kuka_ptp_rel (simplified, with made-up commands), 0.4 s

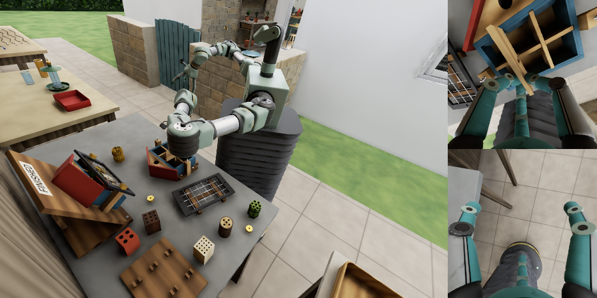R joints 107 63 -100 126 -138 99 -1, 492 -317 198, 46 -10 -88, -73 -60 -31, 142, tips 0 -82 147, 71 41 147, -71 41 147. L joints 92 50 -93 135 -131 110 15, 377 217 116, 8 6 -100, 83 -55 4, 2, tips 0 13 146, 6 -5 144, -4 -5 145. Torso joints 350. Base. Camera 179 963 738, -1 -78 -63, -99 -8 11

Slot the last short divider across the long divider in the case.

L: PTP_REL {A1 -0.52, A2 -0.59, A3 -0.65, A4 0.05, A5 -0.86, A6 0.11, A7 0.53}
L: GRIP(19.2)
